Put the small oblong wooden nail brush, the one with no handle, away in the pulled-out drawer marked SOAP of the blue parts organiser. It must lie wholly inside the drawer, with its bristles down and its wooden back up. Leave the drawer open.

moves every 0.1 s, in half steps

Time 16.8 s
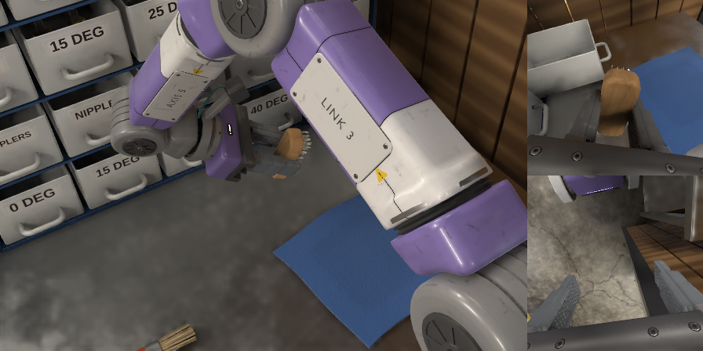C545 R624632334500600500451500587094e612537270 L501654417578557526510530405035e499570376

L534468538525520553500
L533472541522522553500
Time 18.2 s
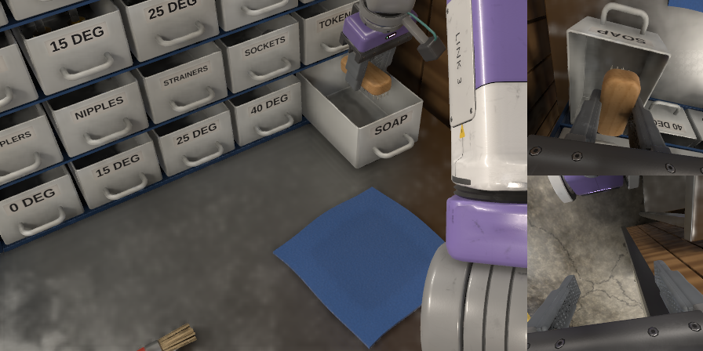C545 R624632334500600500451500587094e612537270 L529650451487596524414501449035e542550374

L516512518
hold
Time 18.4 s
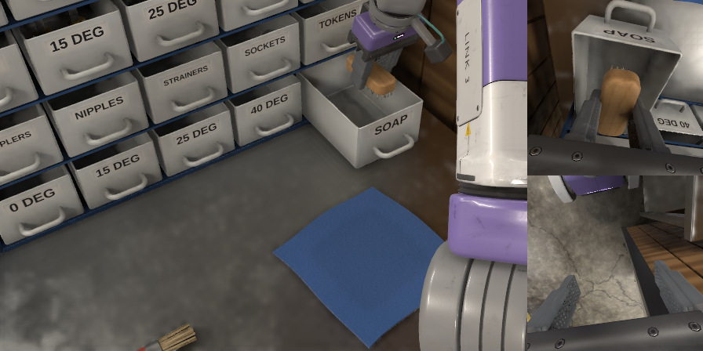C545 R624632334500600500451500587094e612537270 L531651453485596525413499450035e545553376

hold
hold
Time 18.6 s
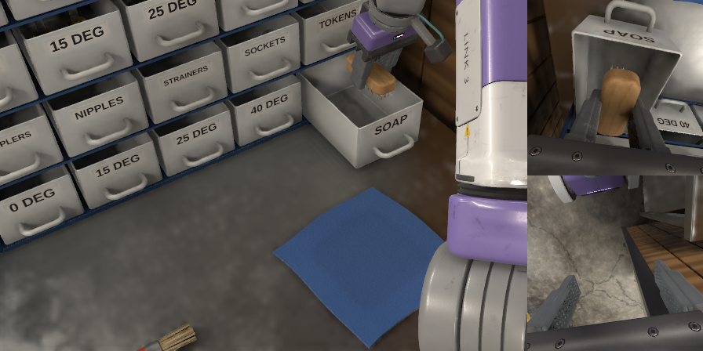C545 R624632334500600500451500587094e612537270 L531651453485596525413499450035e545553376

L502526503501502497500
L502552506501502494500
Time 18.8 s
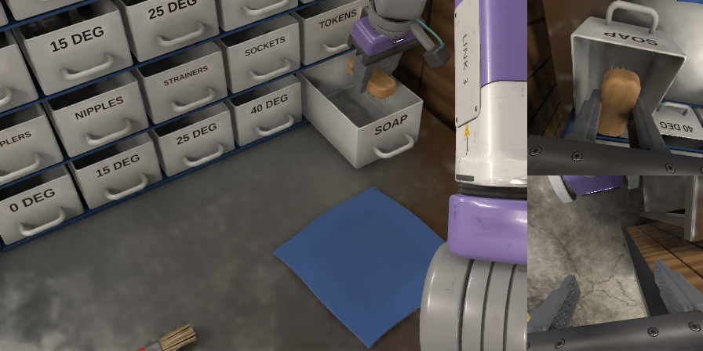C545 R624632334500600500451500587094e612537270 L531654453486596525413500451035e545554377

L497564507501500494500
L497566507502500496500
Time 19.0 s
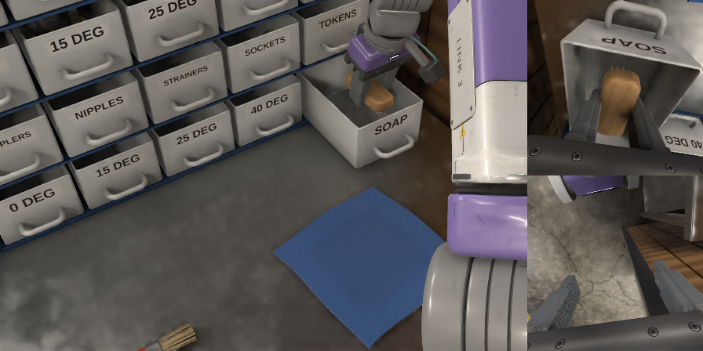C545 R624632334500600500451500587094e612537270 L531662454488596525413502451035e545557380

L496564505
L495560503
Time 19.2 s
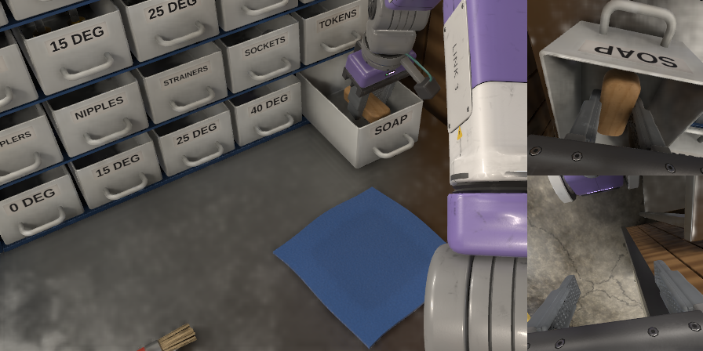C545 R624632334500600500451500587094e612537270 L530669454489596526413503451035e544561383

L497548502
L497534499
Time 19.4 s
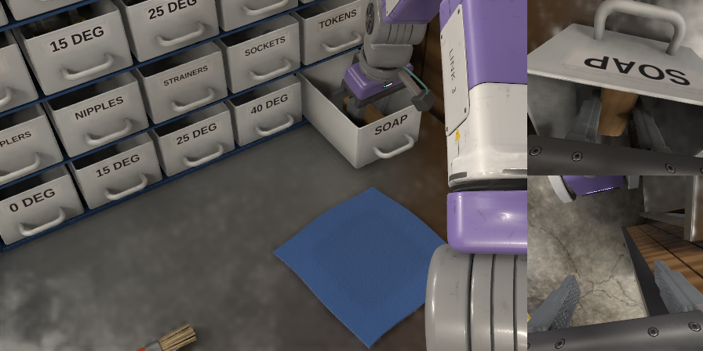C545 R624632334500600500451500587094e612537270 L530674455489596526413503451035e544565386

L500516500
hold
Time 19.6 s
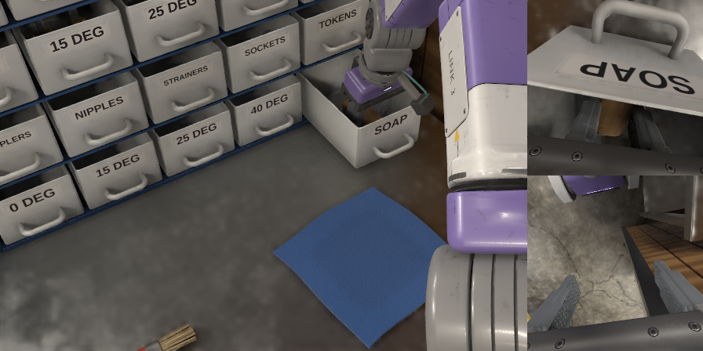C545 R624632334500600500451500587094e612537270 L530675455489596526413503451035e544566386

hold
hold
L499504498500500500519
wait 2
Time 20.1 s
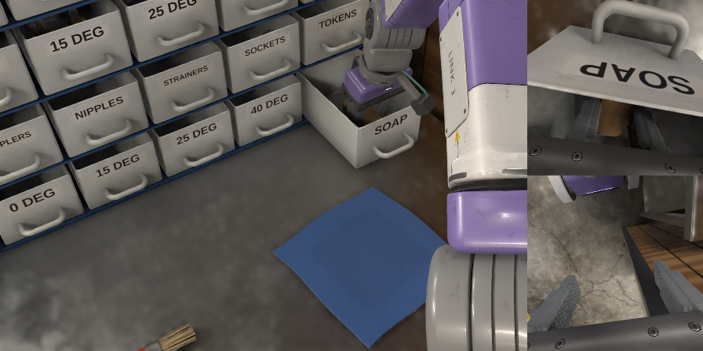C545 R624632334500600500451500587094e612537270 L530675455489596526413503451035e544566386

hold
L500502500
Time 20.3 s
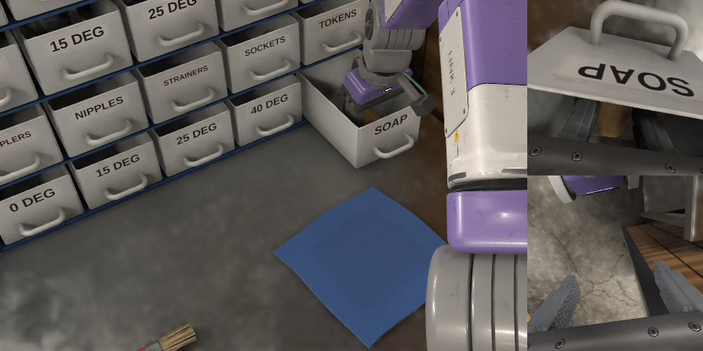C545 R624632334500600500451500587094e612537270 L530675454489596526413503451053e544566386

hold
L502482499
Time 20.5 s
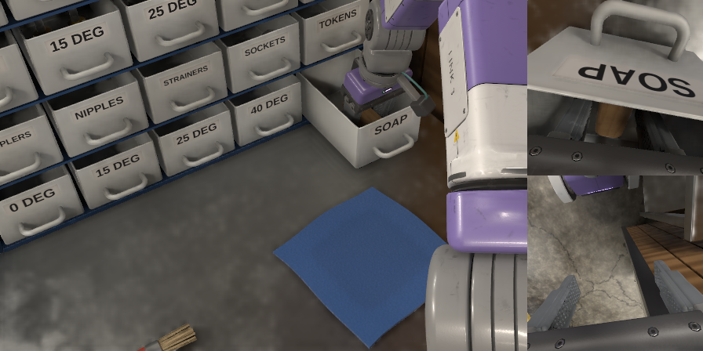C545 R624632334500600500451500587094e612537270 L530675455489596526413503451054e544566386

L503454498
L507426496
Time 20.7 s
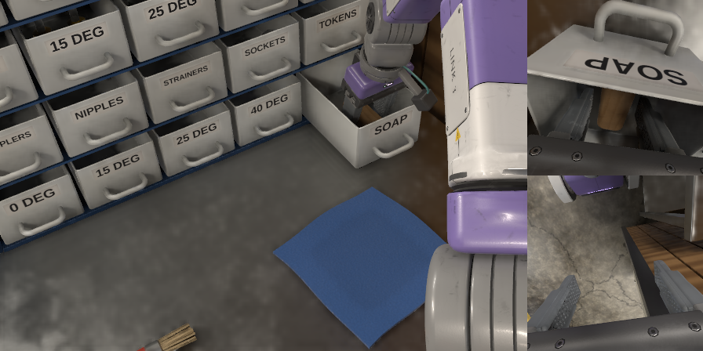C545 R624632334500600500451500587094e612537270 L530671454489596526413503451054e544563385

L509408492
L510400482
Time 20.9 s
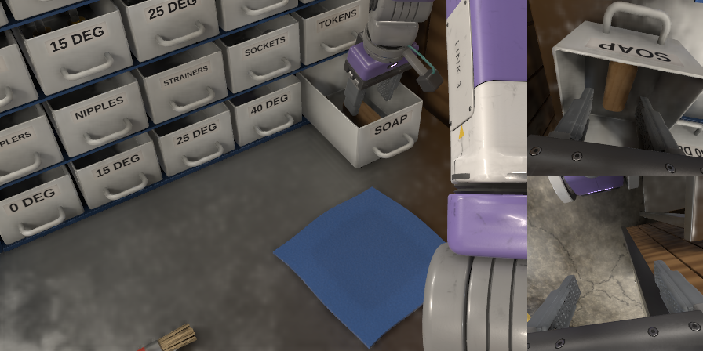C545 R624632334500600500451500587094e612537270 L531660453489596526413503451054e544557380

L513404468
L518418450500500500540
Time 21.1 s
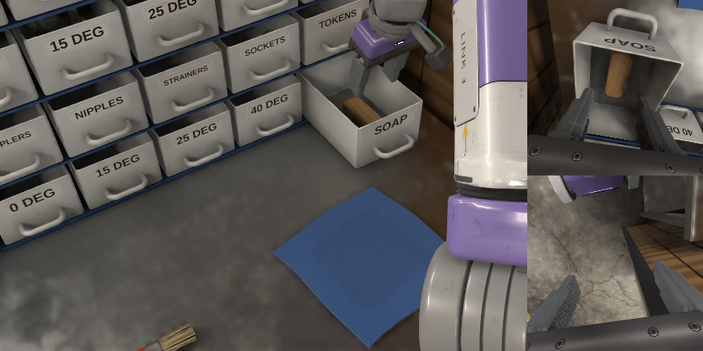C545 R624632334500600500451500587094e612537270 L532650450489596526413503451054e544550374

L522436434
L523456428
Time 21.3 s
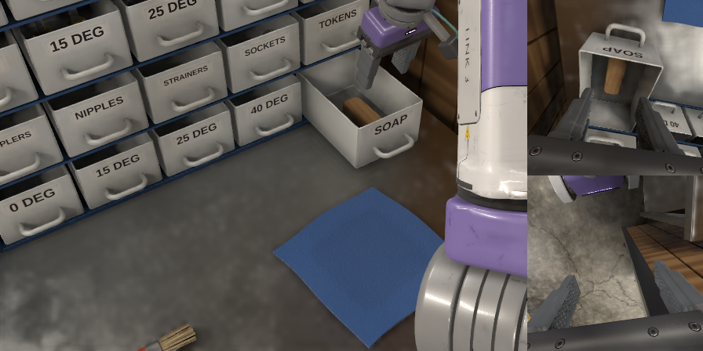C545 R624632334500600500451500587094e612537270 L535642443489596527413503451054e542543366

L520474435
L513486454
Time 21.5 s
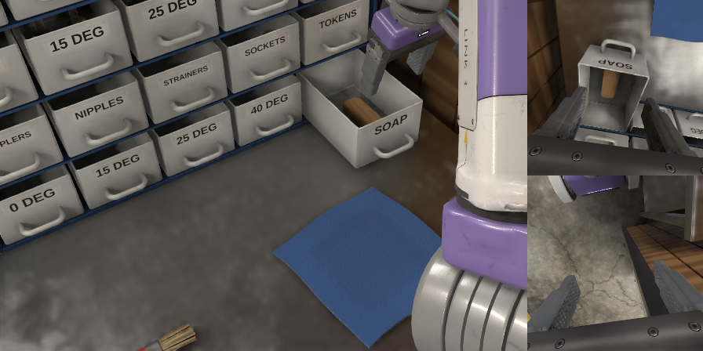C545 R624632334500600500451500587094e612537270 L537639435489596527413503451078e540538360

L506496480
hold
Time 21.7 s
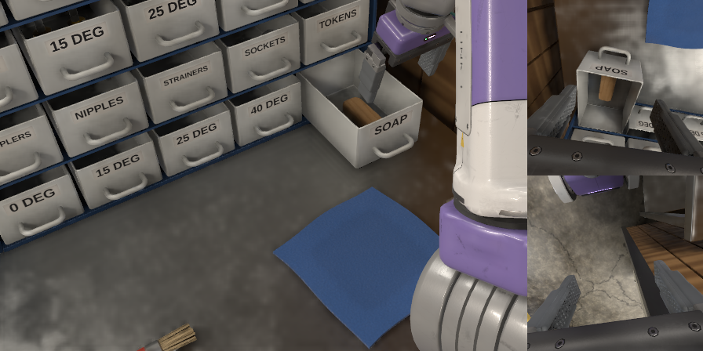C545 R624632334500600500451500587094e612537270 L537638433489596527413503451094e538537358

hold
hold
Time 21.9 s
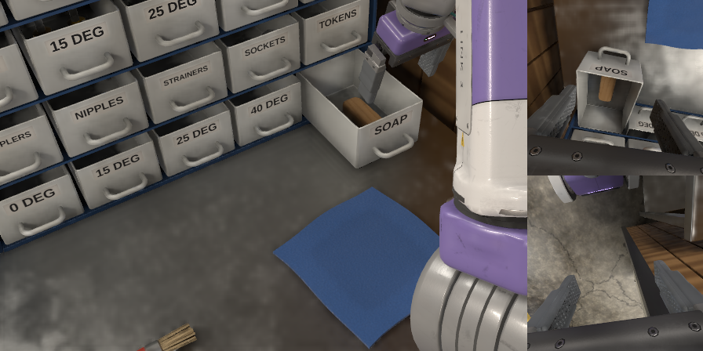C545 R624632334500600500451500587094e612537270 L538638433489596526413503451094e539537358

hold
hold
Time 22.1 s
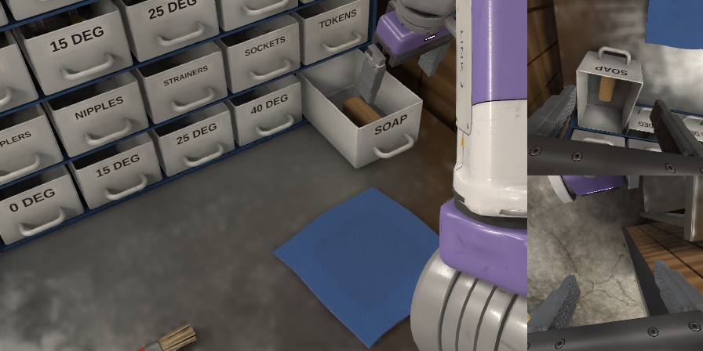C545 R624632334500600500451500587094e612537270 L538638433489596526413503451094e539537358

hold
hold
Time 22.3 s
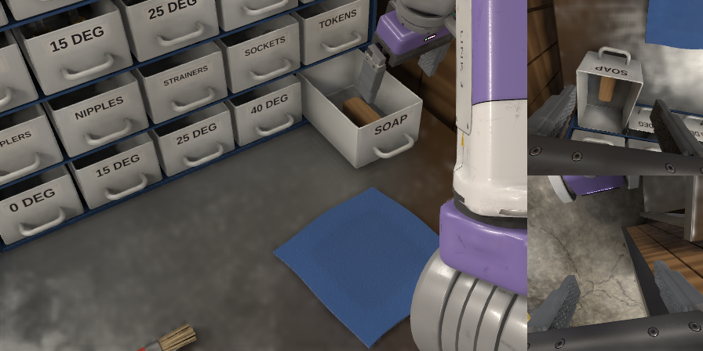C545 R624632334500600500451500587094e612537270 L538638433489596526413503451094e539537358

hold
hold
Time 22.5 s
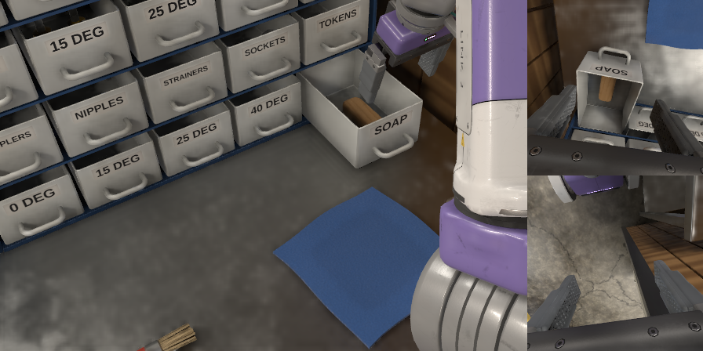C545 R624632334500600500451500587094e612537270 L538638433489596526413503451094e539537358

done
